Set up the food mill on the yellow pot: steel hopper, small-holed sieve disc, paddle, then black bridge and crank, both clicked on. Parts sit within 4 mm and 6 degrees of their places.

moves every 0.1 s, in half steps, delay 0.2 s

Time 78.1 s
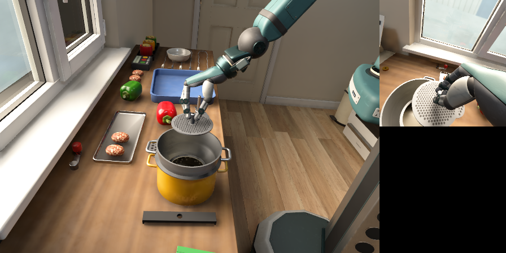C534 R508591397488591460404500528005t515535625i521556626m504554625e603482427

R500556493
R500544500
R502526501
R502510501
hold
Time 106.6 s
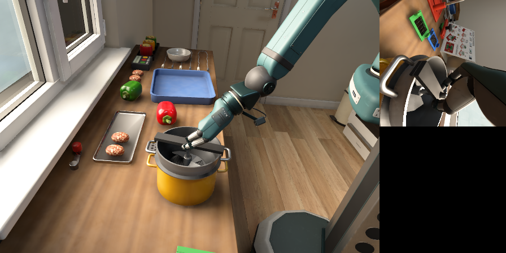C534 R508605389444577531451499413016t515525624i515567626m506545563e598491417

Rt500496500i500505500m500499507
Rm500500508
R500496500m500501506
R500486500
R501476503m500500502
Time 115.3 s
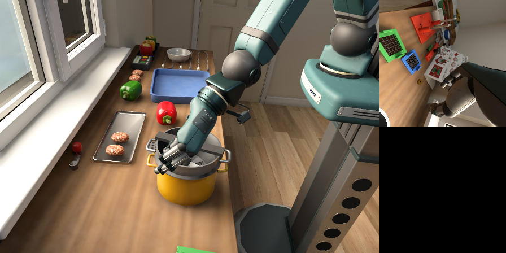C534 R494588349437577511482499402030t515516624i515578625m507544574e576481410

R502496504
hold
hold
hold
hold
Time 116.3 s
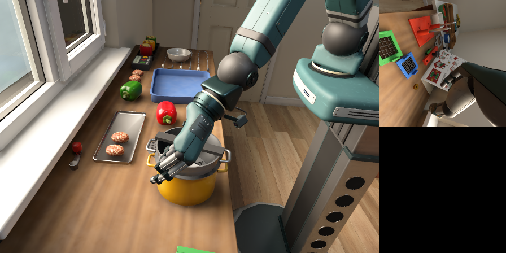C534 R492588345436577509485499401030t515516624i515578625m507544574e572481408

R445522536501510503500i500495500
R430534541501512503500t500504500
R422544543501514503500t500499500i499500500
R418546541501512503500t500506499i500494499m500500499
R417546540501512503500t499500500i500499500m500500501
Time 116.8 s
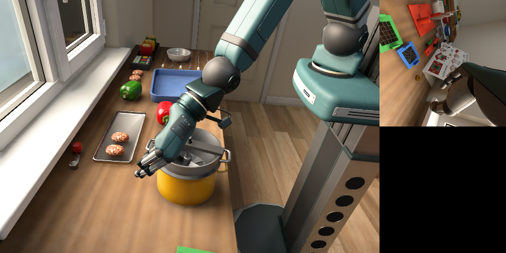C534 R482593352436576514478500402022t515521624i515573625m507544574e566485409

R412542540501512503500i500501500
R409538540501512503500
R409536540502510504500i500501500
R411534542502510504500t500499500
R411532542500510504500
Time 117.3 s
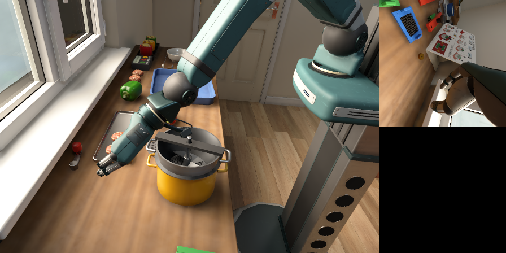C534 R459604362437575521467500406021t515522624i515572625m507544575e552500410

R413532545500510504500
R415534551502510504500
R422536558502510504500
R432540564501510503500
R453548572501510503500
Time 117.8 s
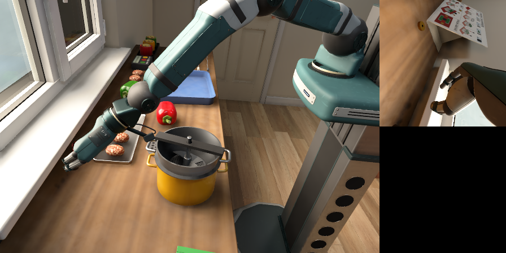C534 R435614374438573529459500409022t515521624i515572625m507544575e541518414

R475554574501510503500
R499556570501508503500
R515552559501506503500
R512542538501504503500
R499528521
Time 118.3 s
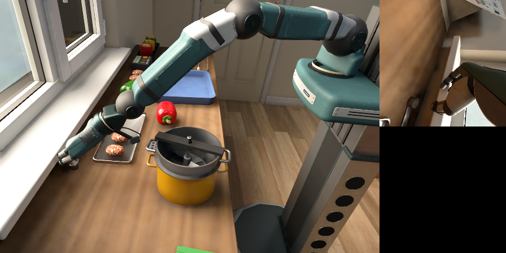C534 R425627393439571535450500413022t515521624i515572625m507544575e535532421

R495516509
hold
hold
hold
R492510498
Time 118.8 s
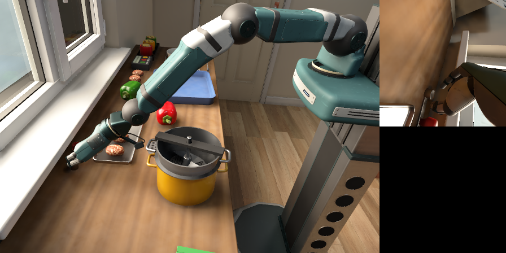C534 R426634398439571537448500414022t515521624i515572625m507544575e535536423

R486520496
R487526499498502499500
R486524503t501504500i500497500
R490522505t500505499m500500499
R492516505t500503500i500497500
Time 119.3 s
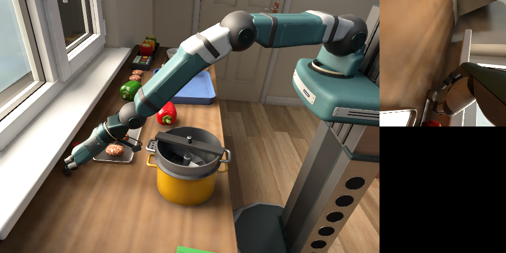C534 R424637398440571537448500415022t515521624i515572625m507544575e534541423

R496508502t500505499i500496499
R499502502500500500500t500499500i500501500
Rt501505499i501495499m500500499
R500500500t500502501i500498501m500500501
hold
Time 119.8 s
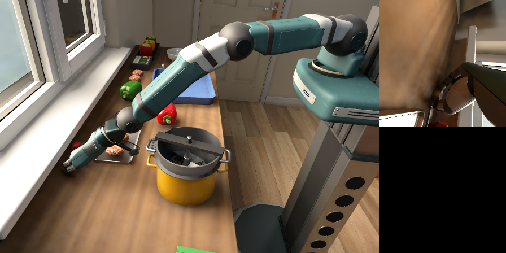C534 R422641399440571537447500415014t515527624i515568625m507544574e534547424

Rt500502501i499498501
Rt500505500i500495500
Rt500505500i500494500
Rt500504499i500496499
Rt501510497i502490497m500500497
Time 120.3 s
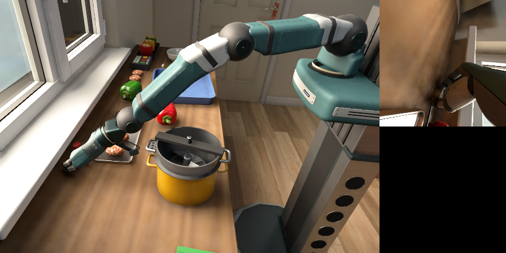C534 R422641399440571537447500415010t515529625i515565626m507544575e534547424

Rt502516494i503484494
Rt502518494i503483494m500500497
Rt501518494i502483494m500500497
Rm500500497
Rm500500497
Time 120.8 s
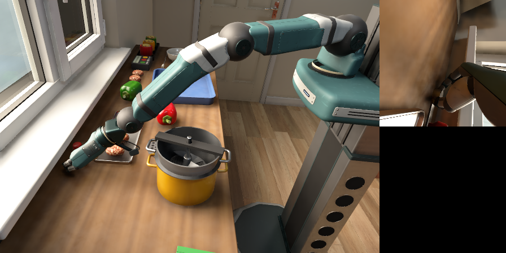C534 R422641399440571537447500415008t516531624i516563625m507544572e534547424

Rm500500497
R502496501
R508484502m500500497
R515468509
R528456524500502500500m500500497
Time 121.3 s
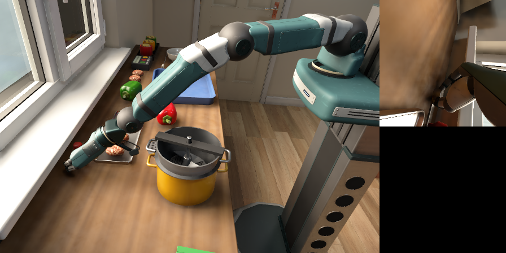C534 R422641399440571537447500415008t515531624i515563625m507544567e534547424

R540450539500504500500
R551442548500504500500
R558434550500504500500m500501498
R564428544501504498500
R569428537501504498500
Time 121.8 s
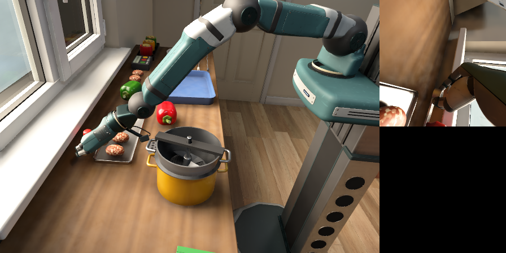C534 R431629406440571538446500416008t515531624i515563625m507544564e535526426

R572430528
R577430517500500500500
R581434503501498498500
R584440493501496498500
R587448481501492498500
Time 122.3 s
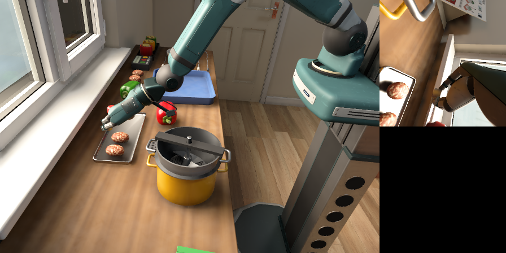C534 R450610414441571539444499417008t515531624i515563625m507545562e545499430

R588454472500490500500
R590462464500488500500
R591468460501486498500
R591476455501486498500
R592480453500484500500
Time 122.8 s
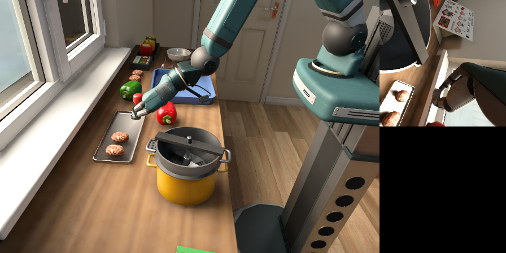C534 R473597408438570535451499413008t515531624i515563625m507545562e560481429

R593486452500482500500
R591490451501482498500
R588496453499482497500
R576500460498484499500
R550510472500490500500
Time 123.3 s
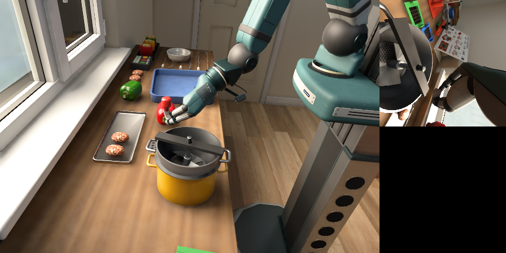C534 R498592395434570526464500407008t515531624i515563625m507545562e574472426

R526516485500494500500
R509512494
R504504498
hold
hold
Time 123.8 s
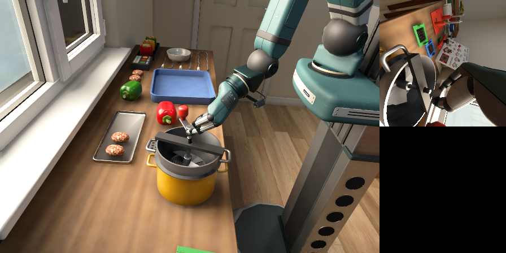C534 R509594389432571520472500404008t515531624i515563625m507545562e576471423

R497506498503496502500
R493512496509492505500
R493514496509492505500
R497512498505496503500
R498512499502498501500
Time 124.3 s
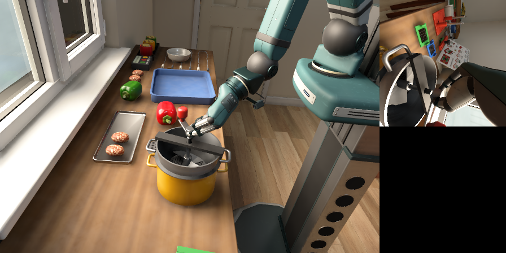C534 R509595389430569520475502403008t515531624i515563625m507545562e575472422

R500514500
R499518502
R499524502
R500516500500500500500
R500512500t506518495
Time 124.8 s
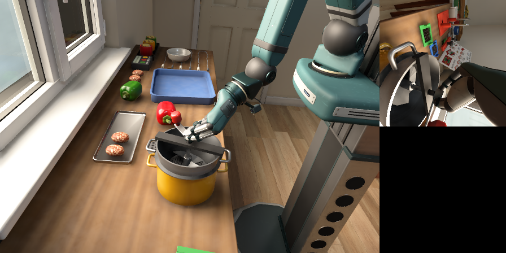C534 R508599388429567520477504403008t512531624i515563625m507545562e572475420

hold
hold
Rt502514496i502488497
R497502501t500505499i500496499
Rt500499500i500501500
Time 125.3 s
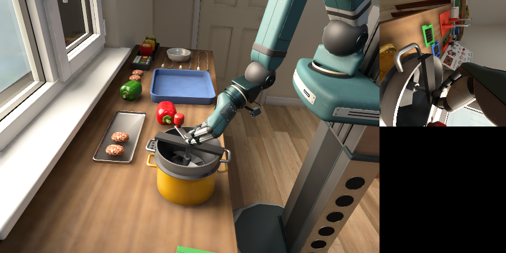C534 R509600388429567520477504403009t516530624i515562625m507545562e571476419

Rt500497500i500503500
Rt500495500i500505500
Rt500493500i500508500m500499505
Ri500506500m500498507
Rt500497500i500503500m499499508
R500498500m499500506
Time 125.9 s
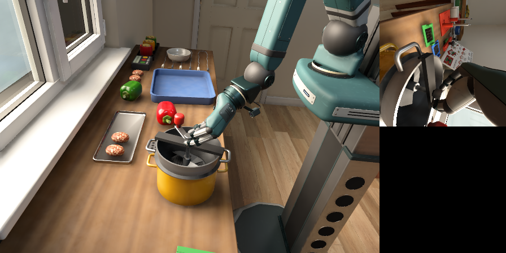C534 R508601388429567520477504403019t515523625i515570625m507544565e570476419

R500484500m500500505
R501468503m500500502
R504468509500502500500m500500502
R506480518
R507492523500504500500
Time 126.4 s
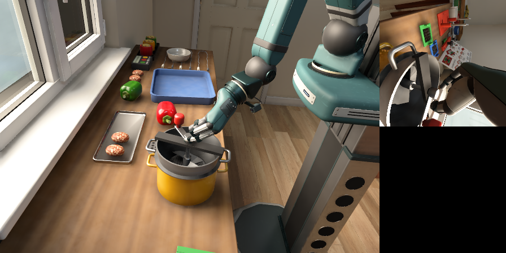C534 R508596389429567520476504403021t515522625i515571625m506543573e573474420

R508502526500504500500
R505508519
R501514510
R499518502
R500520500
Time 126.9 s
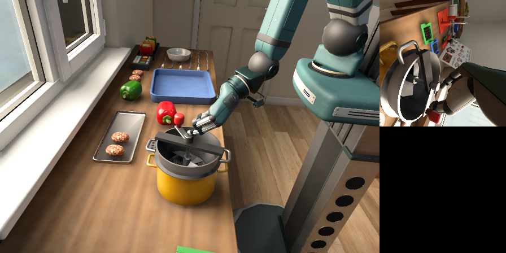C534 R510596394429567522474504404021t515522625i515572625m506543574e575472423

R499526502
R501530503502500497500
R500530504
R500524504i501503502
R500506504
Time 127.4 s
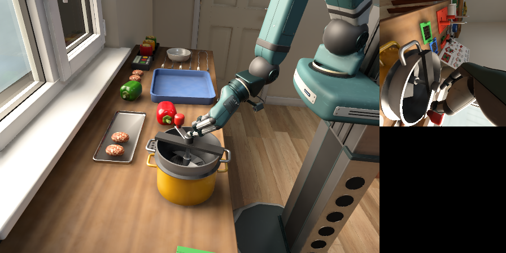C534 R510597393428566521473501404020t515522625i514569624m506543574e572474422

R497488501i502503502
R492484490505498496500t500501500i502503501
R490488478503496499500i501501500
R491502476501496498500i499499499
R492512479501496498500
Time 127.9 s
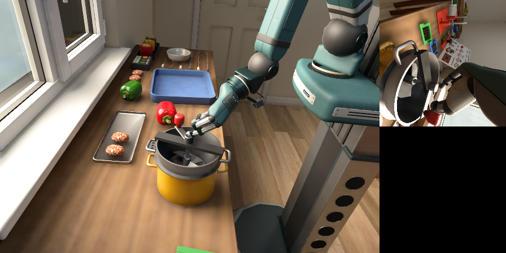C534 R509595392429567521474504403021t515522625i516573626m506543574e575472423

R497524486
R499530494
R501522498
R500508500
hold
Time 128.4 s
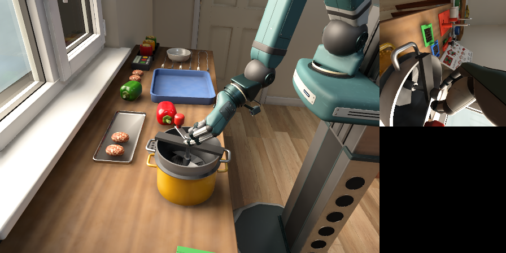C534 R508600388429568520477504403020t515522625i515571625m506544574e572475419

Rt500506500i500495500
hold
Ri500495500
Rt500505500i500495500
Rt500500499i500495500
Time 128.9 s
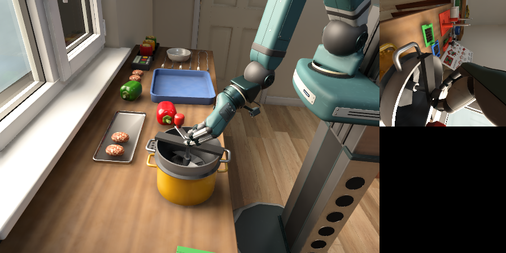C534 R508601388429568520477504403014t515527625i515568625m506543574e571476419

Ri500495500
Rt500503499i500498499
Rt501509498i501495498m500500499
Rt501514497i501491497m500500497
Rt501515496i502488496
Rm500500497
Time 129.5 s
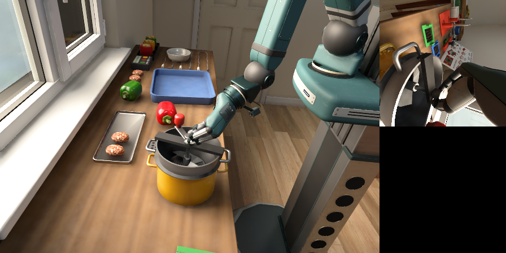C534 R508601388429567520477504403011t515528624i515563625m506544574e571476419

Rm500500497
Rm500500497
Rm500500497
hold
Rm500500497
R500494500
R500490500
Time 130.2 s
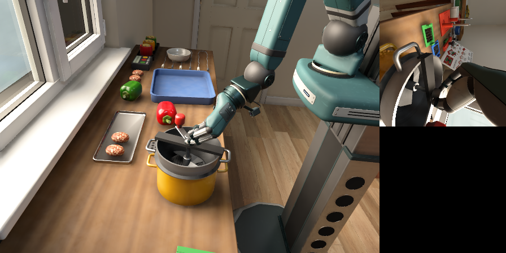C534 R508601388429568520477504403009t515529624i516563625m506544567e571476419

R500492500m500500497
R500496500
hold
hold
hold
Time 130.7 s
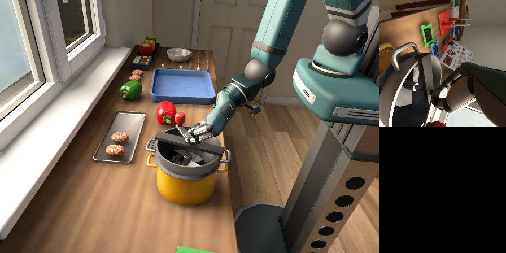C534 R508599388429568520477504403009t515529624i516563625m507544563e572475420

R500504500
R500510500t501510498i501491498m500501500
Rt500503499i500497499
Rt500499500i500501500m500499500
Rt500497500i500503500m500499500
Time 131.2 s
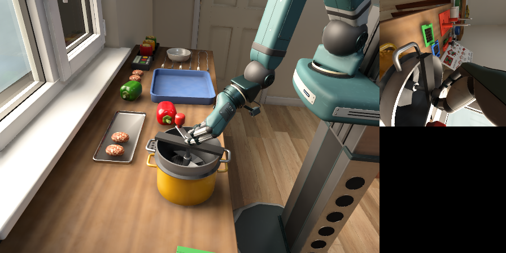C534 R508601388429567520477504403010t515529624i516563625m507544563e571476419

Rt500495500i500505500
Rt500492500i500509500m500500505
Rt500494500i500507500m500500507
Rt500497500m500501507
Rm500500506
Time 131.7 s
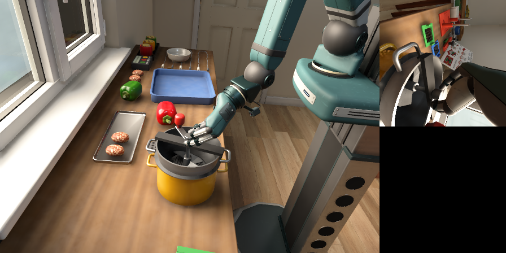C534 R508600388429567520477504403020t515522624i516570625m507543565e571476419

Rm500500505
hold
hold
R509480496500498500500
R519454493500496500500t500494500i500507500
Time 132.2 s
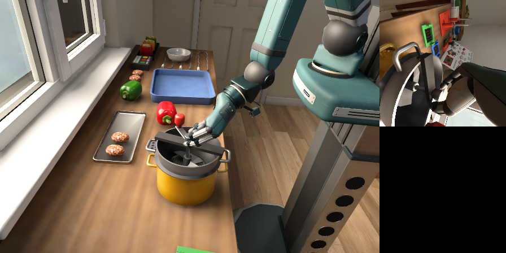C534 R508600388429567520477504403023t515520624i516573625m507543574e571476419

R528430482500492500500t500484500i500517500
R532416471500490500500
R530414462500488500500
R528420463500490500500
R521440473500492500500
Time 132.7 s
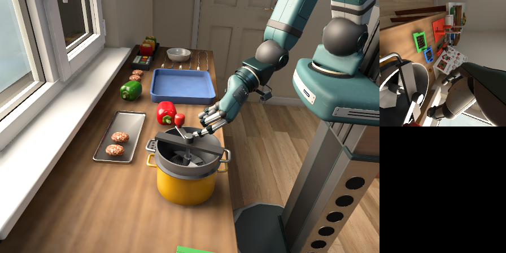C534 R514585383428567516483504402044t515507624i516588625m507544574e584467424

R516462482500494500500
R506482490
hold
hold
hold
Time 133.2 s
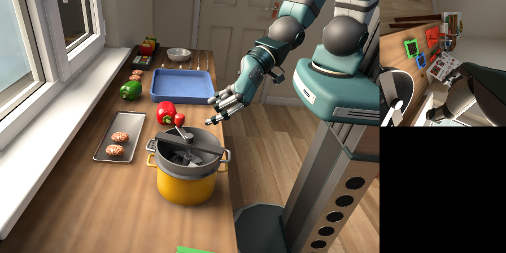C534 R518573378427567512488504401047t515504624i516590625m507544574e597461431

hold
hold
hold
hold
hold
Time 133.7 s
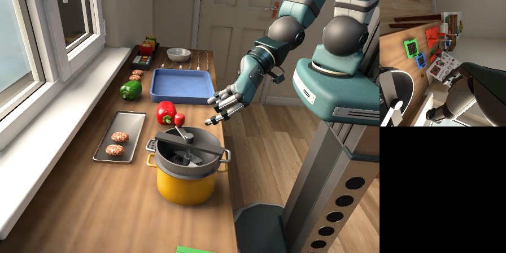C534 R518573378427567511488504401047t515504624i516590625m507544574e597461431

hold
hold
hold
hold
hold
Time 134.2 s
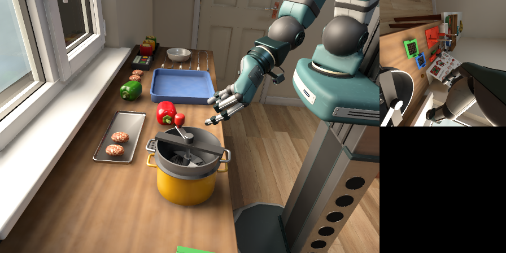C534 R518573378427567511488504401047t515504624i516590625m507544574e597461431

done
